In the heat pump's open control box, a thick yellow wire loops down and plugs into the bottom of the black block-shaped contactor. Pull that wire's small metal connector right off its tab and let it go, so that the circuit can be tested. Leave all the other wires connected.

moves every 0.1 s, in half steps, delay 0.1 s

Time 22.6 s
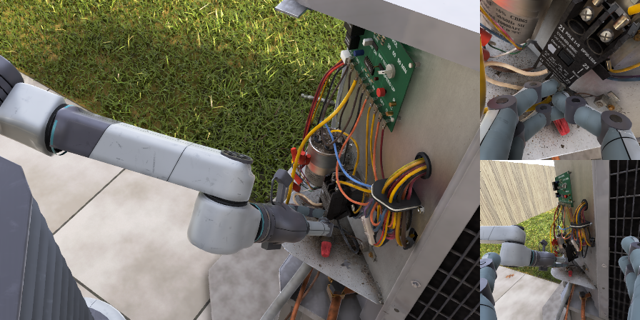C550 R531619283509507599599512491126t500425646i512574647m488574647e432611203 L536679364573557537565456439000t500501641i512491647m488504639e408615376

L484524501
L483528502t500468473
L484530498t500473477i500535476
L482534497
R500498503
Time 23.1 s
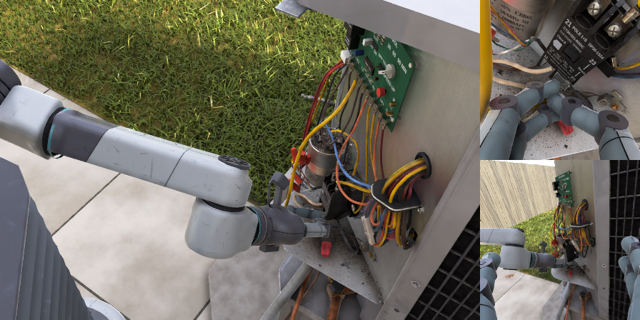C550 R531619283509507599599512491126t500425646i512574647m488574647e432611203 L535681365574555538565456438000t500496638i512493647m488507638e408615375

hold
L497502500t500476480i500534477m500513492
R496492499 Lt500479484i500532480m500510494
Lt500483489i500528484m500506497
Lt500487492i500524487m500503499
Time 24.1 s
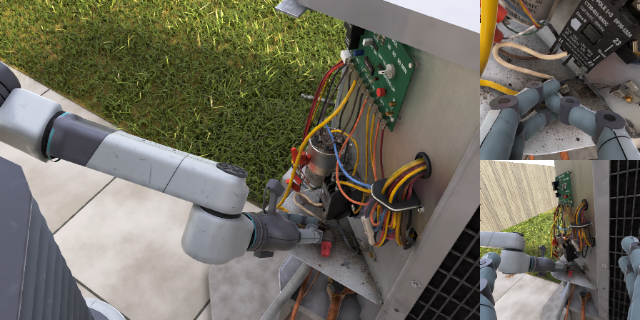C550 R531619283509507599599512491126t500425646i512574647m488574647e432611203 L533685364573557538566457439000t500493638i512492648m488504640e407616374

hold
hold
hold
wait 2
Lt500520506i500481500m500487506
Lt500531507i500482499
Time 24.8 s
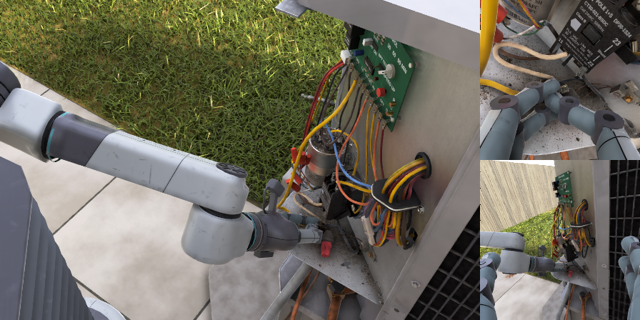C550 R531619283509507599599512491126t500425646i512574647m488574647e432611203 L533685364573557538566457439000t500495639i512490648m488503640e407616374

Lt500532507i500484498
Lt500534506i500479499
Lt500527502
Lt500515500i500490500
Lt500506500i500497500
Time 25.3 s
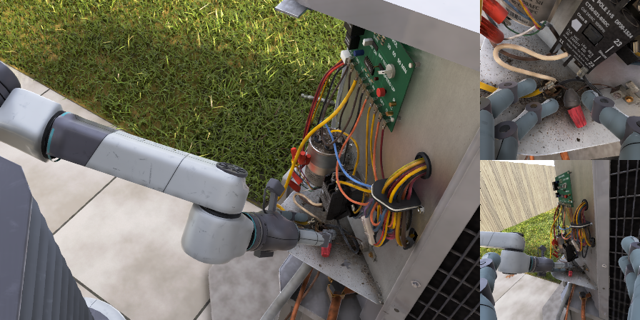C550 R531619283509507599599512491126t500425646i512574647m488574647e432611203 L533685364573557538566457439040t500535646i512465647m488491646e407616374

hold
hold
hold
L497494498
L494490498
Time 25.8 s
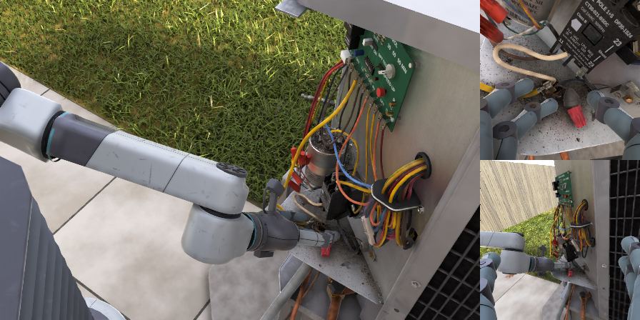C550 R531619283509507599599512491126t500425646i512574647m488574647e432611203 L533685364573557538566457439044t500538646i512464647m488491646e407616374

L494488498
L494486498
L492482497
L489478494
L480470493500506500500
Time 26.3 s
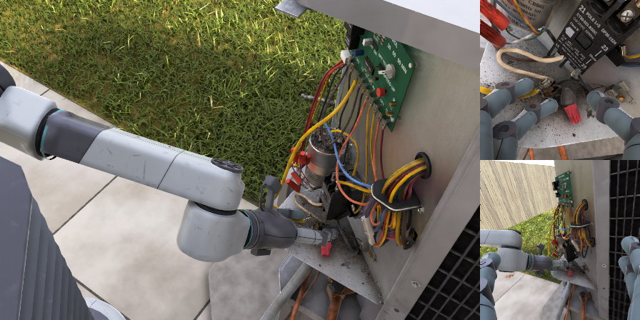C550 R531619283509507599599512491126t500425646i512574647m488574647e432611203 L531681363573557538566457439044t500538646i512464647m488491646e404615375

L470458487500514500500
L456450485500520500500
L446448482498522499500
L439454485498520499500
L438460486500520500500
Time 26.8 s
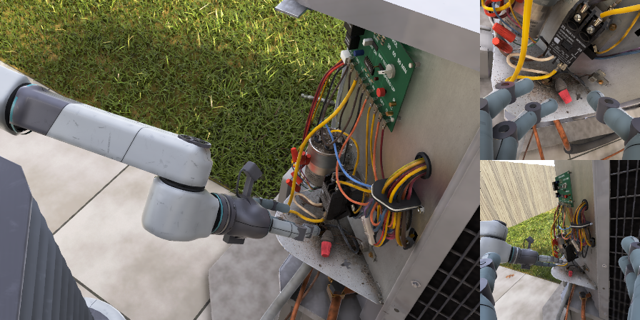C550 R531619283509507599599512491126t500425646i512574647m488574647e432611203 L521671359577557527557456430044t500538646i512464647m488491646e395612384

L450472487500516500500
L464482491500510500500
L481490496
hold
hold
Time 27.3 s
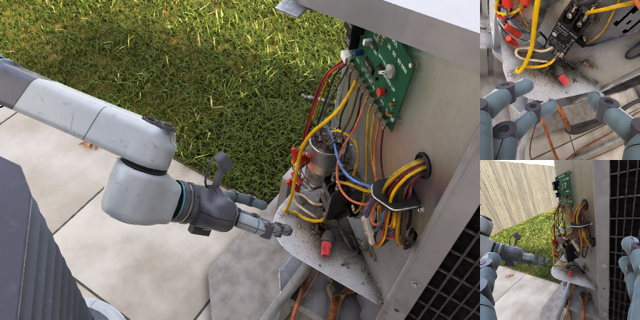C550 R531619283509507599599512491126t500425646i512574647m488574647e432611203 L512666357579558520550456425044t500538646i512464647m488491646e386606393

hold
hold
hold
hold
hold
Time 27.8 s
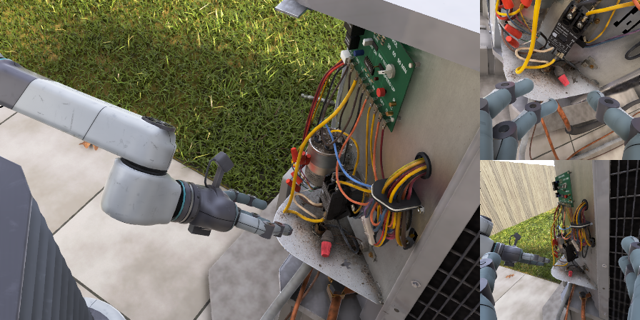C550 R531619283509507599599512491126t500425646i512574647m488574647e432611203 L512666357579557520550456425044t500538646i512464647m488491646e386606393

hold
hold
hold
hold
hold
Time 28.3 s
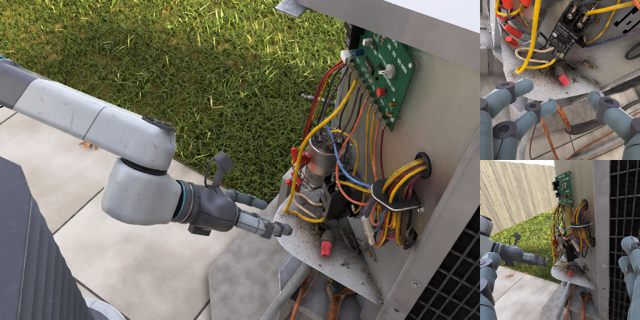C550 R531619283509507599599512491126t500425646i512574647m488574647e432611203 L512666357579557520550456425044t500538646i512464647m488491646e386606393

done
